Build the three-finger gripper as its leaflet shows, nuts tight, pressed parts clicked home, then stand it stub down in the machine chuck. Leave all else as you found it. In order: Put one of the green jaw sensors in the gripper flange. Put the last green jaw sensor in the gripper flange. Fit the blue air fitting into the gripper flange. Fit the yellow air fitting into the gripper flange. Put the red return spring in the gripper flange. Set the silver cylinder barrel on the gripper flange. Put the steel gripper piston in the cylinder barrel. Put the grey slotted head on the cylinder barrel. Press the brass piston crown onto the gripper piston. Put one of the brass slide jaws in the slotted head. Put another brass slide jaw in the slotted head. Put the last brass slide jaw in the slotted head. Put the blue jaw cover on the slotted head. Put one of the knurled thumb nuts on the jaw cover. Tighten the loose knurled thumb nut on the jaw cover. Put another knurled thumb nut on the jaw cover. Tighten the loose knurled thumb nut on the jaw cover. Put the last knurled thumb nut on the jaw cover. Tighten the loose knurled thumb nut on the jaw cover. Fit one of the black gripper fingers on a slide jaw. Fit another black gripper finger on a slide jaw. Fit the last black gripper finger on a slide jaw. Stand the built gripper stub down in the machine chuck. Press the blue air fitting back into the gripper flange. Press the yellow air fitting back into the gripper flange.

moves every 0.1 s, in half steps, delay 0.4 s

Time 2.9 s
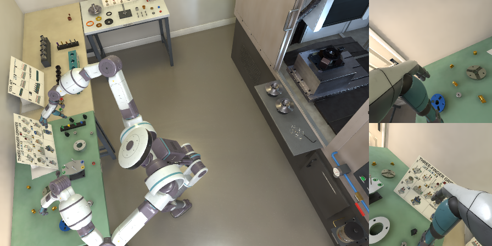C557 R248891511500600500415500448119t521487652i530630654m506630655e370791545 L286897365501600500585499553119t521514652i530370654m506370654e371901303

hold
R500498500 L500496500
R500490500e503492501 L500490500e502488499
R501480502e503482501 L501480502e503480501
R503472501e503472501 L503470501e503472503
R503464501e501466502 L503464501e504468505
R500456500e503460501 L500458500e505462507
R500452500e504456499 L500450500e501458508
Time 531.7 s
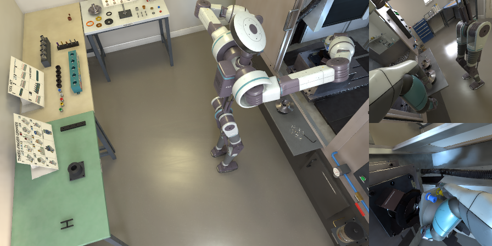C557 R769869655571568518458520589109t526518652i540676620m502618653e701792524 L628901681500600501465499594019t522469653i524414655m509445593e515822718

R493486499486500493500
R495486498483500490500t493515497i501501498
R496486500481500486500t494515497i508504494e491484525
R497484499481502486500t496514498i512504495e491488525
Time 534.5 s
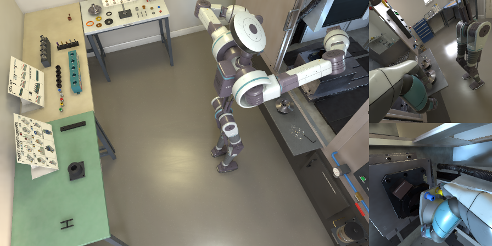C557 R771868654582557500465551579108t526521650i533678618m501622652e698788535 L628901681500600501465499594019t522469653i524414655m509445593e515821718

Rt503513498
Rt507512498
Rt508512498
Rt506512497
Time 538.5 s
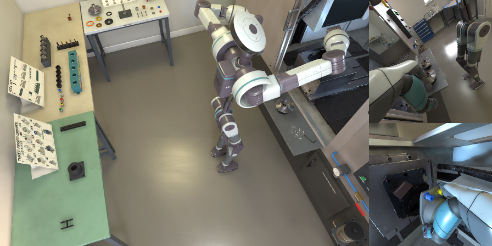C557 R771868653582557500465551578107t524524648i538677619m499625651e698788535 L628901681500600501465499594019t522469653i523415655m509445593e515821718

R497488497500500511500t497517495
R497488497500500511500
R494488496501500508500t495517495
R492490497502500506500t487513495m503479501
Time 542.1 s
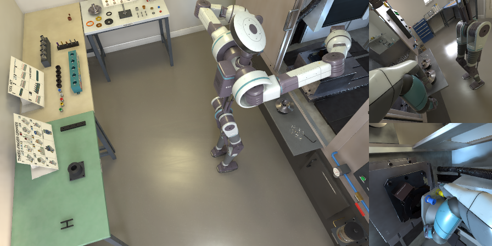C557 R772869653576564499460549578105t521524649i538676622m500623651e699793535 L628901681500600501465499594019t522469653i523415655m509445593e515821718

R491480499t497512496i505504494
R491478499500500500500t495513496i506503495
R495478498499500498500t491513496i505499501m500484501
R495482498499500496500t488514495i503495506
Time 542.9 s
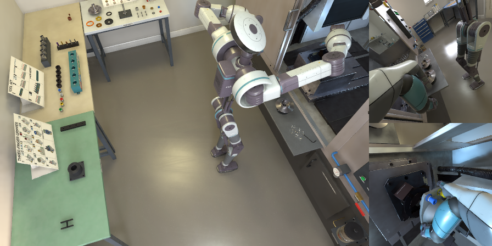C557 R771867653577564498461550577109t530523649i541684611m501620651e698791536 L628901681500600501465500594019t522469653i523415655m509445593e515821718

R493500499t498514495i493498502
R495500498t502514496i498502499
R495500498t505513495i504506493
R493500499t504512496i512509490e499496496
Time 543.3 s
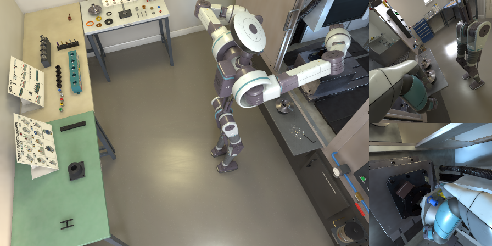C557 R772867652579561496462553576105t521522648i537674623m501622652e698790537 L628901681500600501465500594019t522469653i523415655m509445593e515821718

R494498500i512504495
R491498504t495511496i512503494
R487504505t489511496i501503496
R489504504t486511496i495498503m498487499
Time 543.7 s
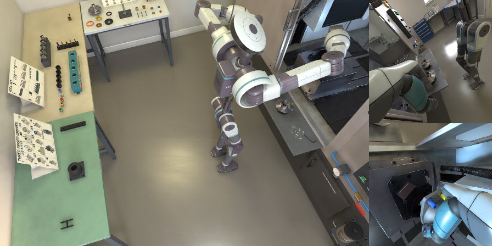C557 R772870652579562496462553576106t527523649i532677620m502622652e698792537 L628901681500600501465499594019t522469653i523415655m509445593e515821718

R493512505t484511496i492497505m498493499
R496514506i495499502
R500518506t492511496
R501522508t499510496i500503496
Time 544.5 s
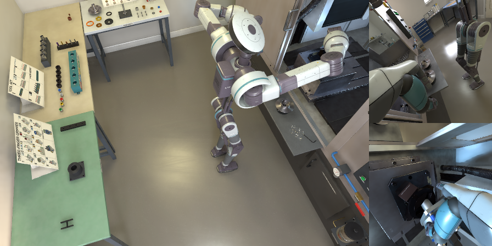C557 R771872651579561496463553576097t519530647i538680617m501613652e698792537 L627901681500600501465499594019t522469653i522415655m509445593e515821718

Rt503504497m498494499
Rt500504497m498495499
Rt498504497
R497492503t497503497m498495499
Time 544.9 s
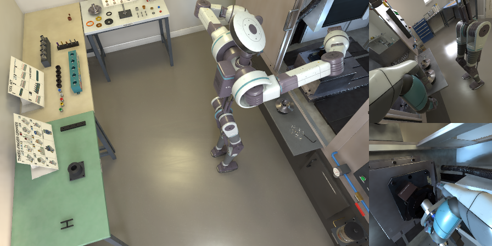C557 R771872652579561496462554576092t526533646i538680616m503611653e698792537 L628902681500600501465499594019t522469653i522415655m509445593e515821718

R496488506506502498500t495503496m498495499
R494490507504500494500t494503496m498495499
R492496507504500490500t494503496m498495499
R490502506504500490500m498495499
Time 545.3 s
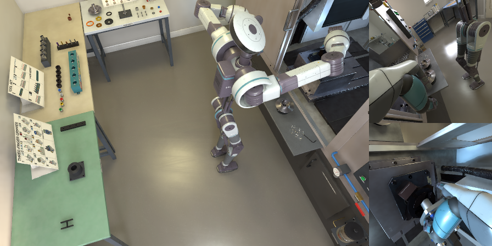C557 R771871651579561496462554575089t528536643i538680616m503612653e698792537 L628901681500600501465499594019t522469653i522415655m509445593e515821718

R488506507503500490500t497501498
R487508505503500490500t499500499m497495499
R489508504503500492500t502499500m497496499e501506493
R493506505502500495500t504500499e504516490
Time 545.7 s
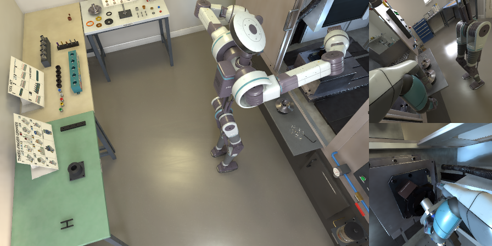C557 R772870651581558496465555575090t525537640i538680616m503615653e698791537 L628901681500600501465499594019t522469653i522415655m509445593e515821718

R495504504503498497500t503500498m498498499e505514491
R494504502t503500497
R494502502502500499500
Rt500501498
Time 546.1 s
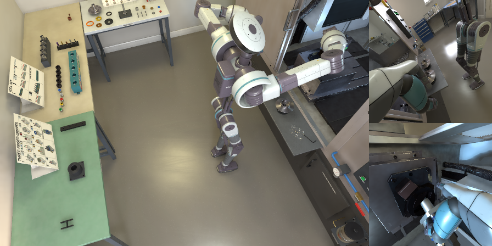C557 R770871652585552495469558576090t525537639i538680616m503614653e697789537 L627901681500600501465499594019t522469653i522415655m509445593e515821718

Rt497500498m498500500
R497502503t495501498
R500500500500500500500t494501497 L500500500
Rt495501497
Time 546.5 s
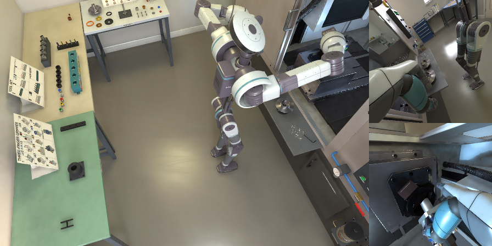C557 R770871652586550496469558575091t529535637i538680616m503613652e698791536 L628901681500600501465499594019t522469653i522415655m509445593e515821718

Rm499498499
Rt499501498
Rt502500498m498497499
Rt504500498
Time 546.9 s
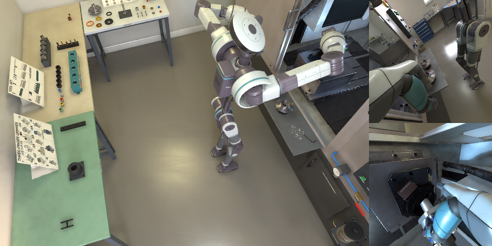C557 R770871652586550496469558575092t526535636i538680616m502614652e698791536 L627901681500600501465499594019t522469653i522415655m509445593e515821718

Rt504500497
Rt503501497m498497500
Rt501501497
Rt498501497
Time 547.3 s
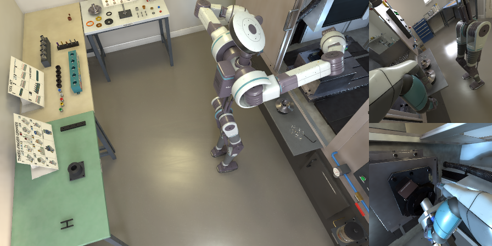C557 R770871652587550496469559575092t525535633i538680616m503614651e698791536 L628901681500600501465499594019t522469653i522415655m509445593e515821718

Rt496502497m499497500
Rt495501497
Rt496501497
hold
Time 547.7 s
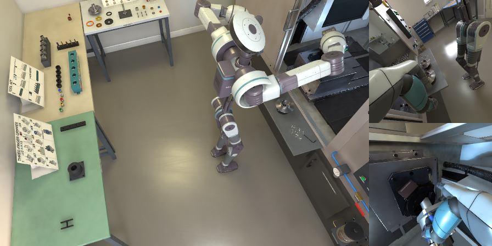C557 R770871652587550497469559575092t530535631i538680616m503613651e698791536 L628901681500600501465499594019t522469653i522415655m509445593e515821718

Rt501500498m498498500
R498496501t504499498
R500488500502502499500t507506493m500491500
R502484499501500497500t502507493m500490500
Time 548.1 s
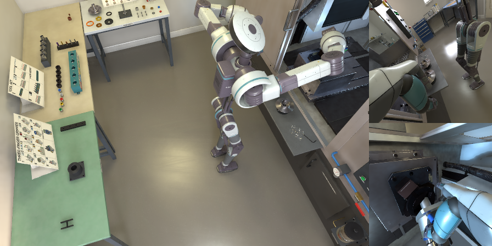C557 R770871652587550497469559575091t525536627i538680616m503613651e698791536 L628901681500600501465499594019t522469653i522415655m509445593e515821718

R503486501t499506495
R503490501t497503498
R497500499500500500500t498502498
Rt500502497
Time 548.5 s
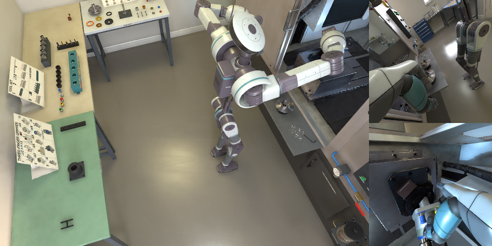C557 R770870653587550496470558575090t528536624i538680616m502612652e698790536 L627902681500600501465499594019t522469653i522415655m509445593e515821718

Rt502503496
Rt504502497
Rt504501498
Rt503501499
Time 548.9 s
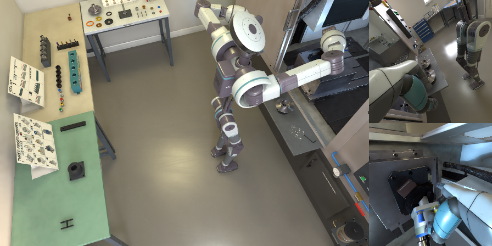C557 R770869653587549497469560574084t527542619i538680616m503612652e698790537 L628901681500600501465499594019t522469653i522415655m509445593e515821718

R499496498t501500499
Rt498501500
Rt495501500
Rt493501499
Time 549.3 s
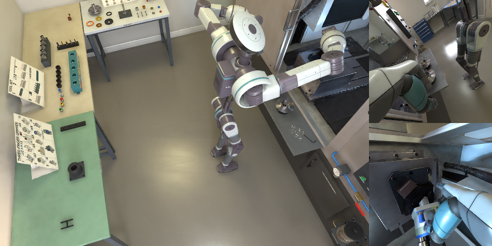C557 R770870653587550497469560574082t531544616i538680616m502611652e698790536 L628901681500600501465499594019t522469653i522415655m509445593e515821718

Rt493501499
Rt496501499m500491499
Rt500501500
R500494500t505501499m500497500
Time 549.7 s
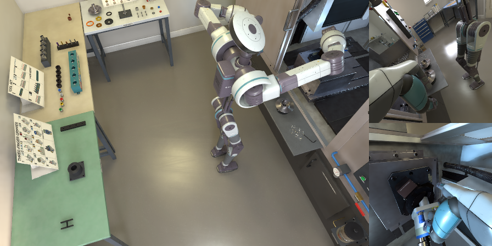C557 R770870653587549497469560574082t530544616i538680616m502610652e698790536 L628901681500600501465499594019t522469653i522415655m509445593e515821718

Rt507499500m500503500
Rt507499500m499504500
Rt506499500m498502500
Rt502500500m497499500
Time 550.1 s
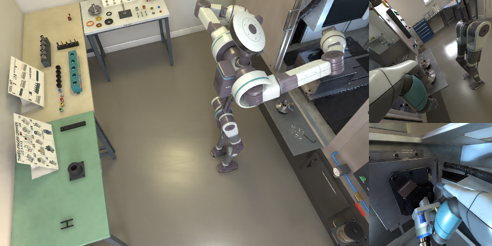C557 R770870653587549497469560574081t525544616i538680616m502611652e698790536 L628901681500600501465499594019t522469653i522415655m509445593e515821718

Rt497500500m497494499
Rt492501500m498491499
Rt492501500m500489499 L500500500
Rt492501500m502488500
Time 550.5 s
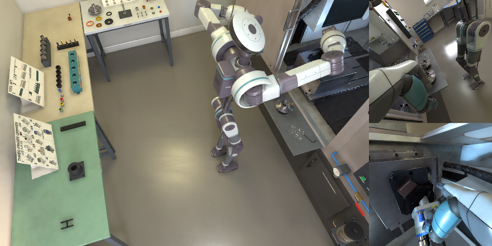C557 R770869652587549497469560574085t534543616i538680616m502616652e698790536 L627901681500600501465499594019t522469653i522415655m509445593e515821718

Rt495501499m504488500
Rt498501499m505488500
R502494499502502499500t503500500m504490500
Rt507499500m501493500
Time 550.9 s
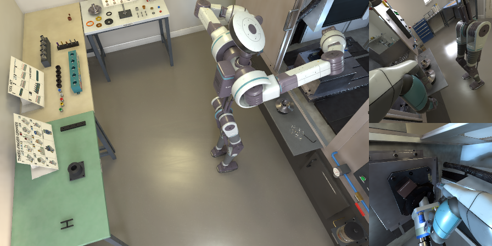C557 R770870653587549497469560574083t528543616i538680616m500613652e698790536 L627902681500600501465499594019t522469653i522415655m509445593e515821718

Rt508499500m498496500
Rt507500500m494499499
Rt504500500m494501499
Rt499501500m493502498
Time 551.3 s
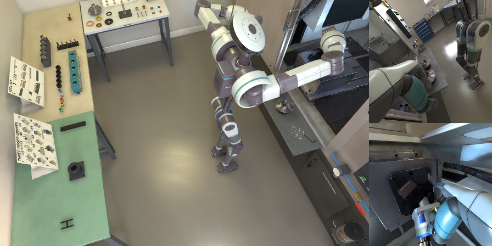C557 R770870653587549497469559574081t525544616i538680616m505609653e698790536 L627901681500600501465499594019t522469653i522415655m509445593e515821718

Rt494501500m493501499
R500494500t492501499m495499499
R497488499t492501499m500495500
R497490499501500497500t493501499m507492501
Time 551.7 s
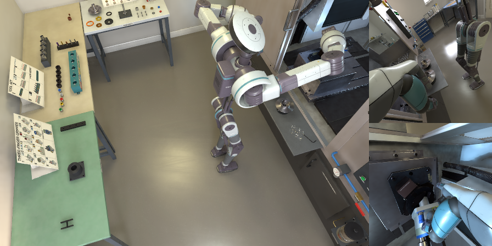C557 R770869652587549497469559574083t534543617i538680616m503611653e698790536 L627901681500600501465499594019t522469653i522415655m509445593e515821718

R496498500t496501500m508490502
R495508498500502500500t502500500m507490502
R494512496t505499500m507490501
R495514493t505499500
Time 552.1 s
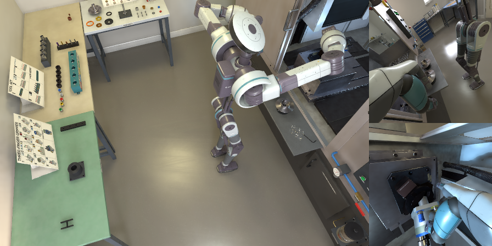C557 R770868653587549497469559574084t527544616i538680616m496615651e698789536 L627902681500600501465500594019t522469653i522415655m509445593e515821718

R497512493m505496499
R499502496m499503498
R496502500m494508497
Rm493510498
